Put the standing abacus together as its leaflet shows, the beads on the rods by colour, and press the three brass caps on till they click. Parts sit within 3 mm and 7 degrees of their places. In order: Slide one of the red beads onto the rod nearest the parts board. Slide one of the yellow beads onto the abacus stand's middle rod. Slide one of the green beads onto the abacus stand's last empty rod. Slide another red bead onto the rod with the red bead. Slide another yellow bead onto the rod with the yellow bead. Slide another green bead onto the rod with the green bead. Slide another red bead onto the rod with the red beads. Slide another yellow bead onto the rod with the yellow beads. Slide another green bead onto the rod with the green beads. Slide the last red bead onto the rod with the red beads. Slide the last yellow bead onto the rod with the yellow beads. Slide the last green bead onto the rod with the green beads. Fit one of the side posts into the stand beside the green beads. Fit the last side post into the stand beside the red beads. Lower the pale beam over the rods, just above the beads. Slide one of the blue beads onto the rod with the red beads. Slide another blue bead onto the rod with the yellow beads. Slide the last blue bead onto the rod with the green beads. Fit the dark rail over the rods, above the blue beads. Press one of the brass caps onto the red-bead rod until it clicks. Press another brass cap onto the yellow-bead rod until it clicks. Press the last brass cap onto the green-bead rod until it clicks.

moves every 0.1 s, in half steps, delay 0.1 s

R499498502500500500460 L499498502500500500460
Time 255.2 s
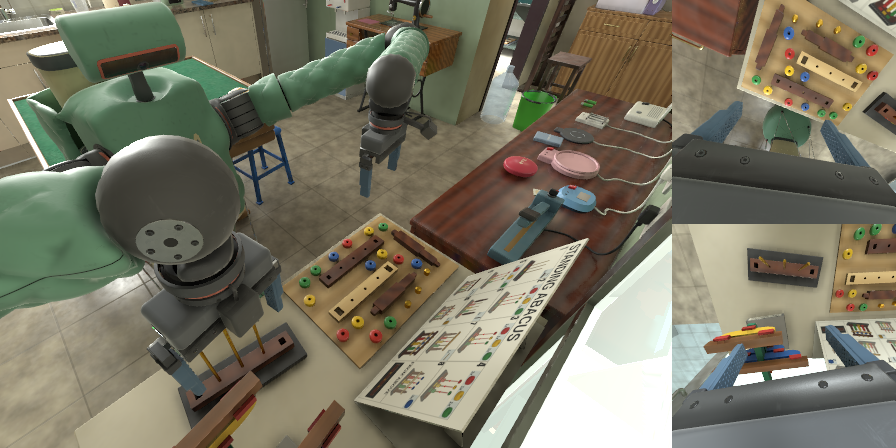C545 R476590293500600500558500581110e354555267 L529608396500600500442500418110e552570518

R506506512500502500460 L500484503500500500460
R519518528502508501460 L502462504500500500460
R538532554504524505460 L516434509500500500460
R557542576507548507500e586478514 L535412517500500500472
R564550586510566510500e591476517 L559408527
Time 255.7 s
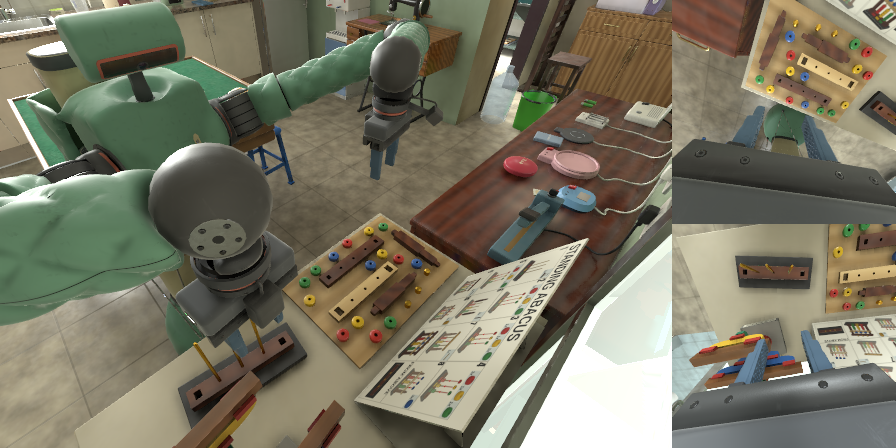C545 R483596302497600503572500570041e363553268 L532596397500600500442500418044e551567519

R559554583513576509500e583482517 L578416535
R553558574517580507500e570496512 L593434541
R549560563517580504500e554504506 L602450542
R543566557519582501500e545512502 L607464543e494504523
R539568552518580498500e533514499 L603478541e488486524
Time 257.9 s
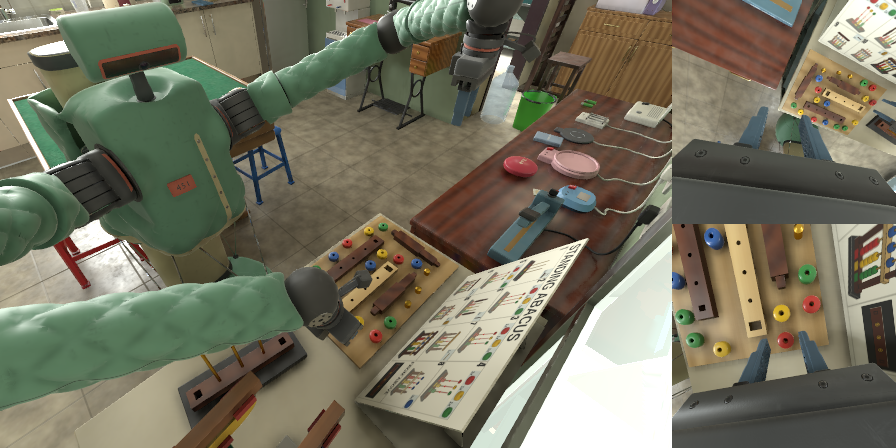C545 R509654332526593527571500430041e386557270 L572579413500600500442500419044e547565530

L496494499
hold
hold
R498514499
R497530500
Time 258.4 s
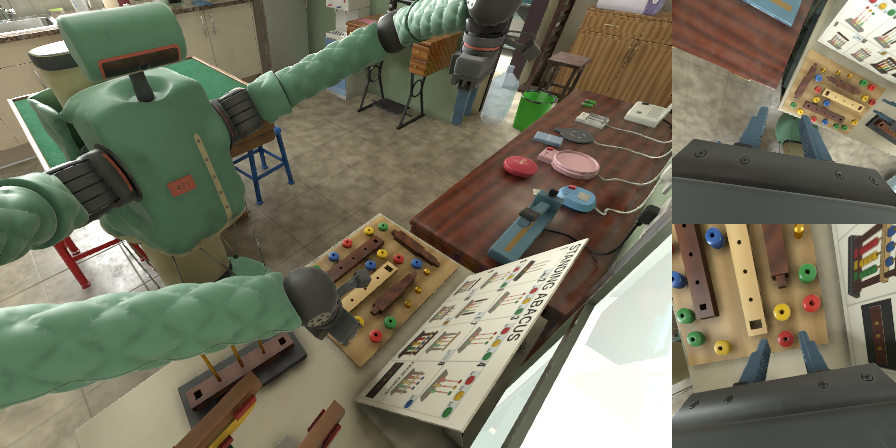C545 R508653332526593527571500430041e385556270 L571579413500600500442500419044e547565530

R497536500
R497530500e517534490
R497526500e513542485
R496522499e510542485
R496514499e511530491 L496496499
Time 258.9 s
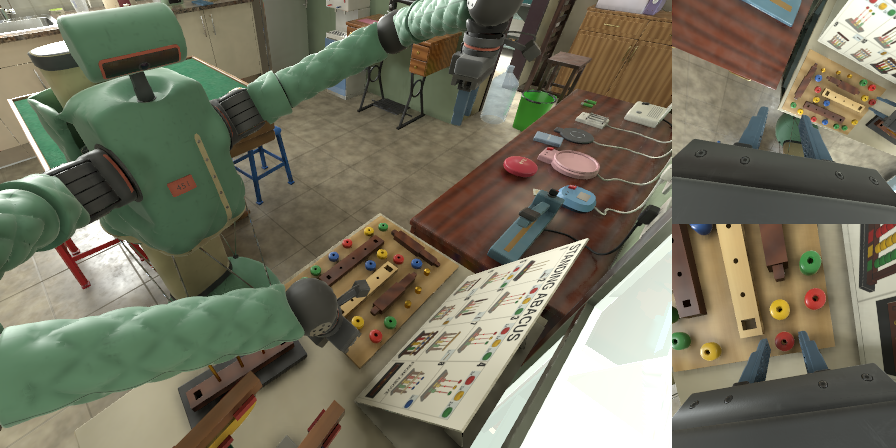C545 R508662332526593527571500430041e388563267 L571579413500600500442500419044e547564530

Re512520496
hold
hold
R498498499500500500460
hold
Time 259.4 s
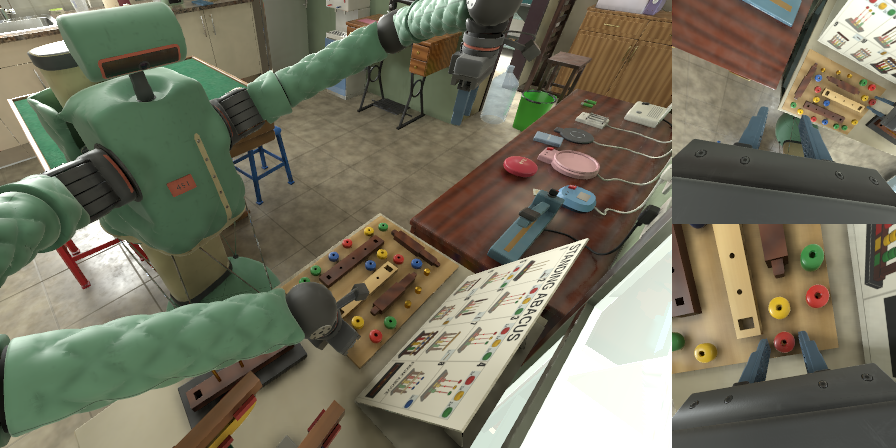C545 R508663332526593527571500430041e388565267 L571579413500600500442500419044e547564530

hold
hold
R497496500
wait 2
R498492499
R498482499
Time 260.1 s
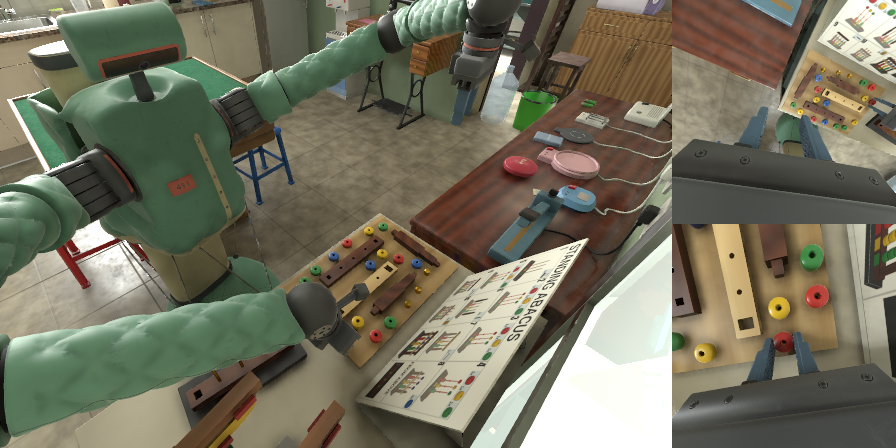C545 R508663332526593527571500430027e388565267 L571579413500600500442500419044e547564530

R497456500
R496432499498506499500
R488404496498530499500e473446518
R481390492500556500500e462418530
R472394491500574500500e455416532
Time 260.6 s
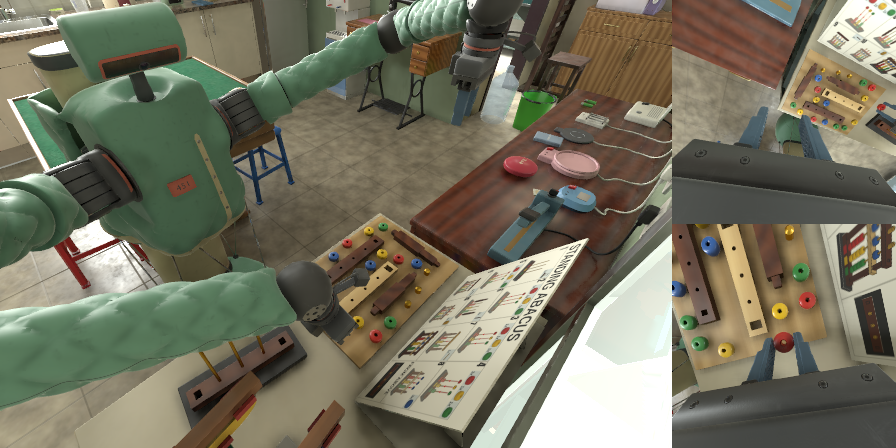C545 R507645331531593521556500417027e380553270 L571579413500600500442500419044e547565530

R468406487500580500500e457440523
R460422484500582500500e459470510
R457428482500582500500e463472511
R451434480500582500500
R445434484500582500500e473468518
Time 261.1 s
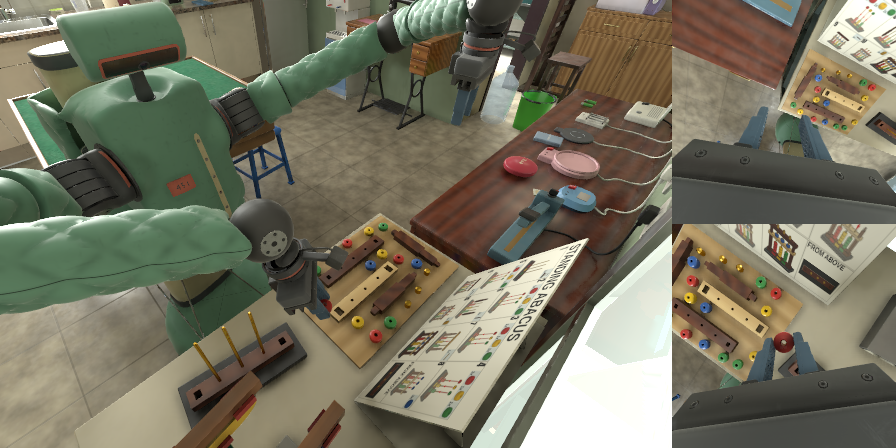C545 R498627328538593498496500400027e369543274 L571579413500600500442500419044e547564530

R437438483500582500500e471472517
R429442480500582500500
R414448479499580502500e462476515
R404454477499574502500e454498502
R407478479500552503500e452514491
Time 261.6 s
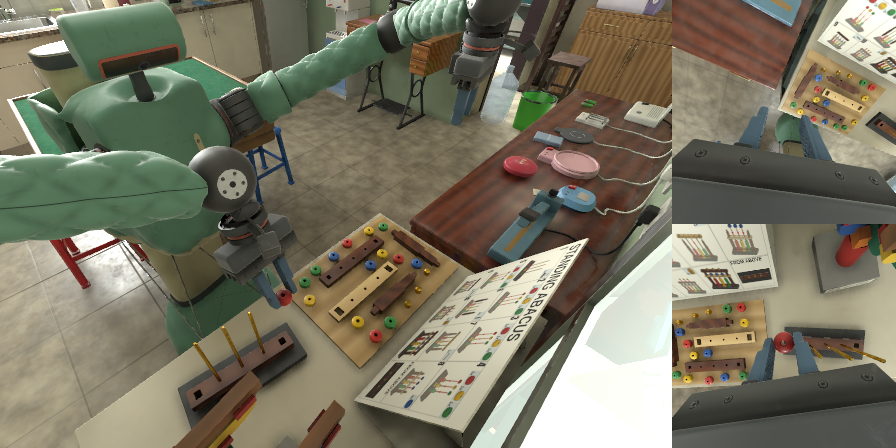C545 R480612323528592474431500428027e357534279 L571579413500600500442500419044e547565530

R427502483502528501500e463532479
R457518492e487540474
R483524496e509538477
R497516500e519524487
R499504502
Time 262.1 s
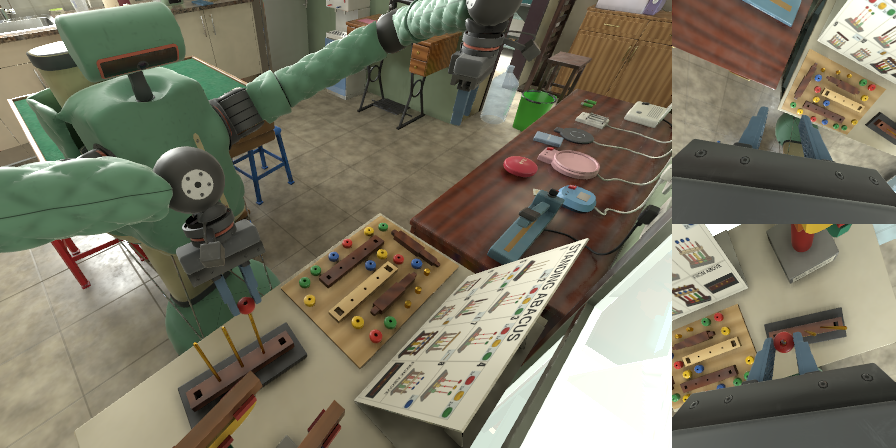C545 R468614320522593470419500442027e348541275 L571579413500600500442500419044e547565530

hold
R496496502500500500500
hold
R498498499
hold
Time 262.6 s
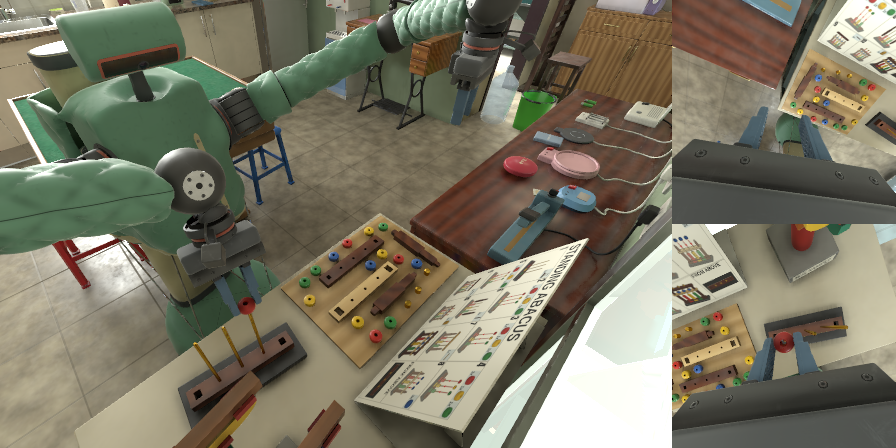C545 R468614320522593470419500442027e348542274 L571579413500600500442500419044e547564530

hold
hold
R497508500
R497520500
R499528502
R499526502
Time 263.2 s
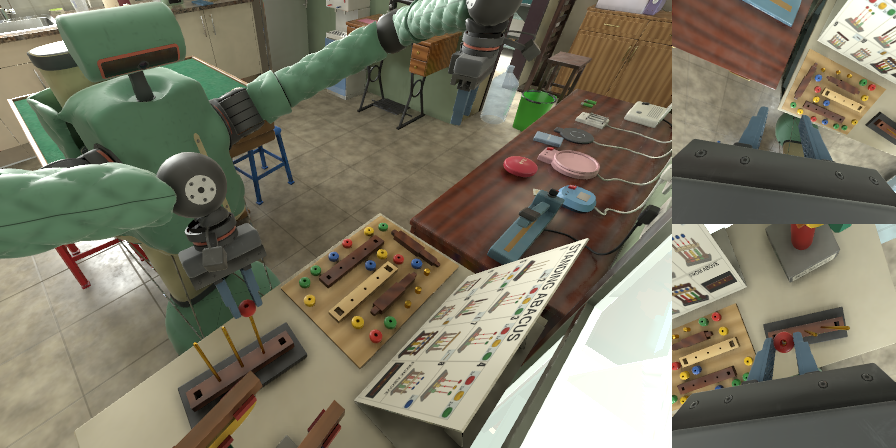C545 R468617320522593470419500442027e349543274 L571579413500600500442500419044e547565530

R497534500
R498548499e523514492
R498568499e530518489
R498582499e538526485
R498592499e543534481
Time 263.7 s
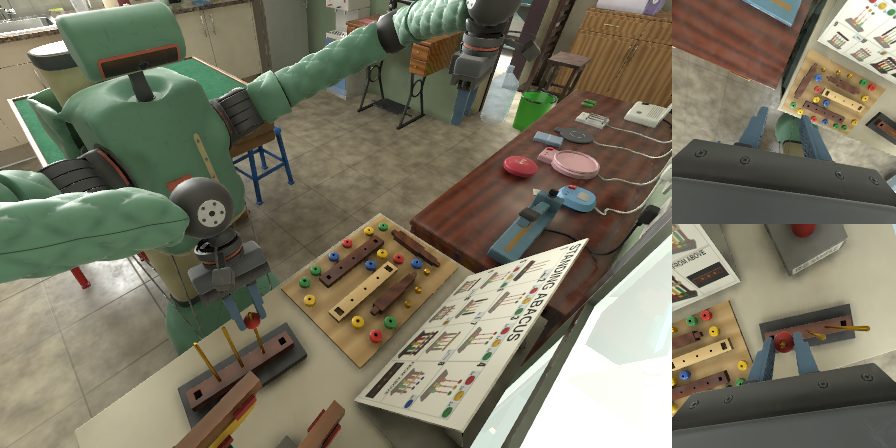C545 R468628320522593470419500442027e352546272 L571579413500600500442500419044e547565530

R498596499e544542479
R498588499e539566469
R498576499e533570470
R498556499e527550480
R498540499
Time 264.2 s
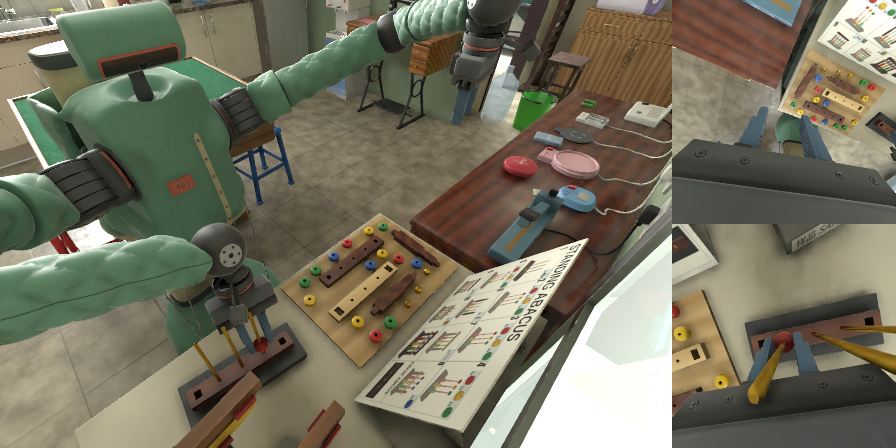C545 R468653320522593470419500442027e361560265 L571579413500600500442500419044e547565530

R497516500
R497504500
hold
hold
R500496500500500500510
hold
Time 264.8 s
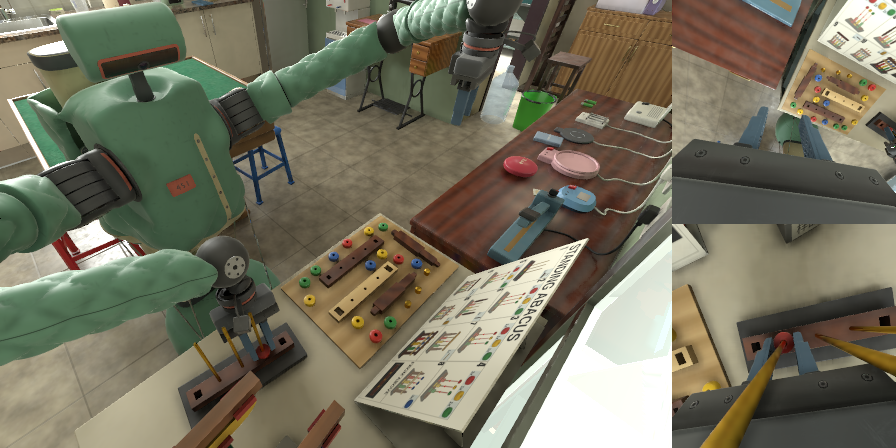C545 R468656320522593470419500442027e362561264 L571579413500600500442500419044e547565530

hold
R497498500
R497494500
R497474500
R497448500
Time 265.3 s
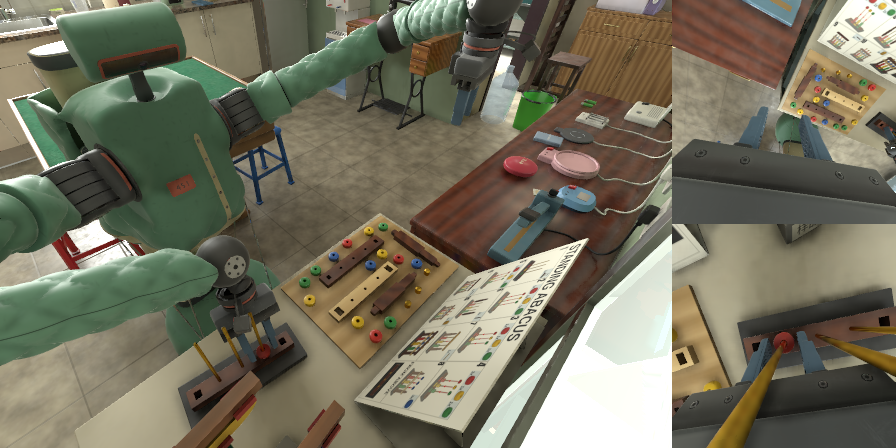C545 R468656320522593470419500442037e362561264 L571579413500600500442500419044e547565530

R497412500e478468514
R499384502e472456519
R499370502e471454521
R499372502e473460520
R502384501e482462519
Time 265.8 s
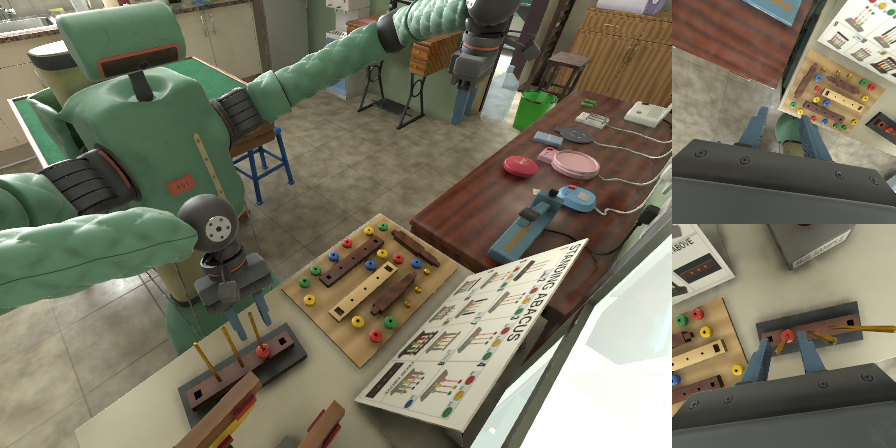C545 R468627320522593470419500442037e352550269 L571579413500600500442500419044e547564530

R506406509e499466519
R520440534e537462521
R537480562e579458523
R552518585e617458528
R558546592e635468531
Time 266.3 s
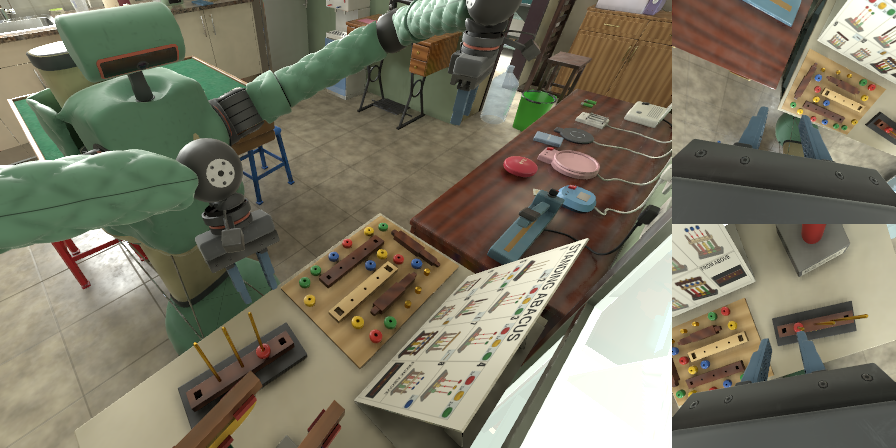C545 R474615328522593470419500442037e357542274 L571579413500600500442500419044e547564530

R556570591e642484531
R549586583e641500528
R538598568e630518523
R531604553e618532516
R519600535e596542509
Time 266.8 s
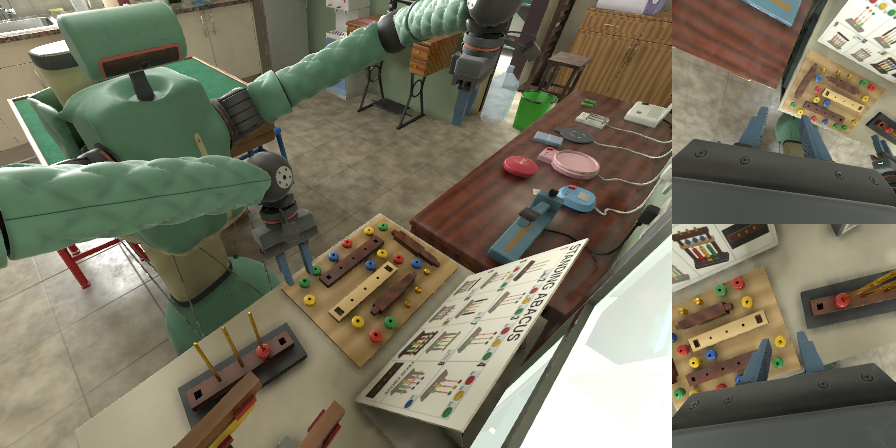C545 R487636349521593469419499442037e390537282 L571579413500600500442500419044e547564530

R509586519e572542502
R500560507
R497538500
R497516500
hold
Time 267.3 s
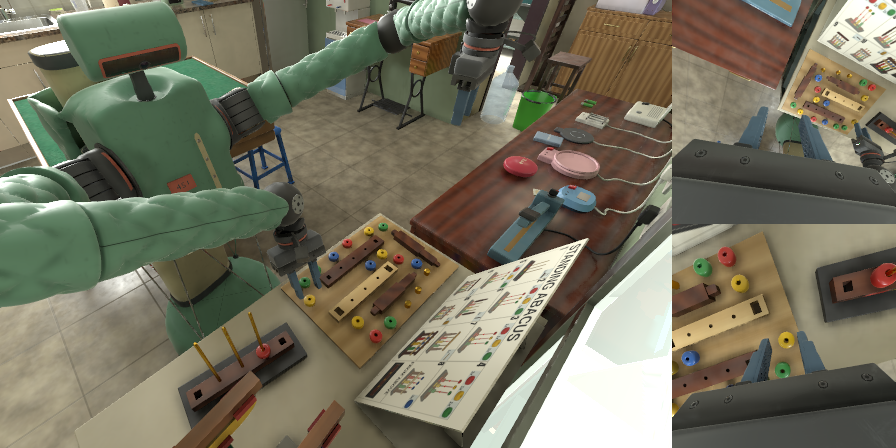C545 R489653353522593469419500442037e405545283 L571579413500600500442500419044e547564530

hold
hold
R497512500500500500504
R496528499
R496534499
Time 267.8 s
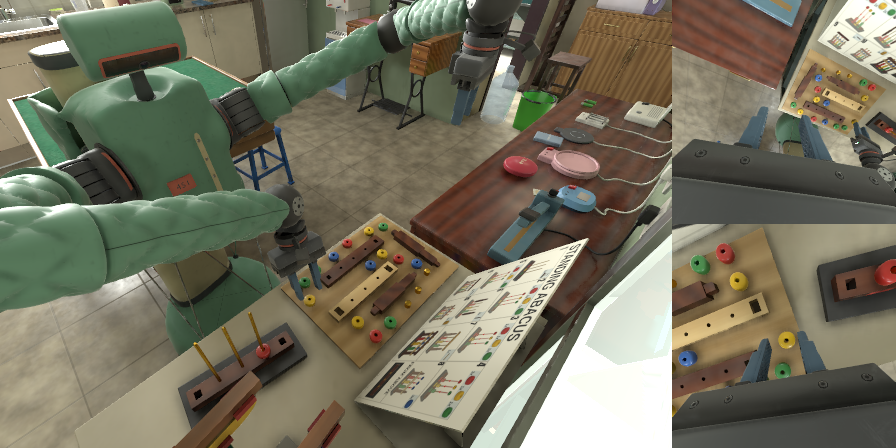C545 R489656353522593470419500442041e406546283 L571579413500600500442500419044e547564530

R497530500
R497526500e520516502
R497522500
R497512500
hold
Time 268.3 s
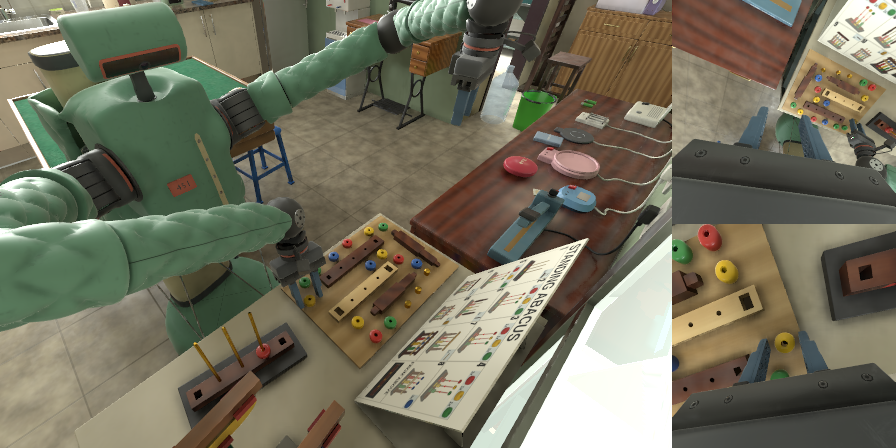C545 R489663353522593469419500442041e411550282 L571579413500600500442500419044e547564530

hold
hold
R497498500500500500460
hold
hold
hold
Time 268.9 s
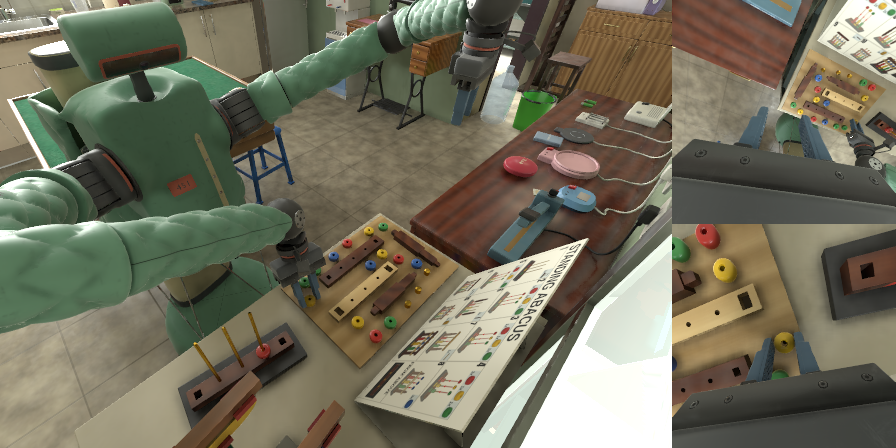C545 R489663353522593469419500442026e411550282 L571579413500600500442500419044e547564530

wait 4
R498494499
R498488499
R497470500
R497448500
R492420494e462466502
